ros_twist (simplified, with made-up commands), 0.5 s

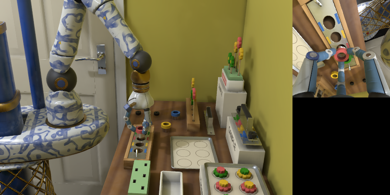R 333 -163 78, -1 1 -100, -35 94 1, 33, tips 0 -24 146, 21 12 146, -22 12 146. Base. Camera 155 -1160 608, 18 91 -38, 98 -20 0

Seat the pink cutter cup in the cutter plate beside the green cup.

twist: {linear: {x: 0.000, y: -0.002, z: -0.023}, angular: {x: 0.00, y: 0.00, z: 0.03}}
gripper: {position: 0.018}
thumb: {thumb_x: 0.000, thumb_y: 0.000, thumb_z: 0.000}
index: {index_x: 0.000, index_y: 0.000, index_z: 0.000}
middle: {middle_x: 0.000, middle_y: 0.000, middle_z: 0.000}
cmd_vel: {linear: {x: 0.000, y: 0.000}, angular: {z: 0.000}}
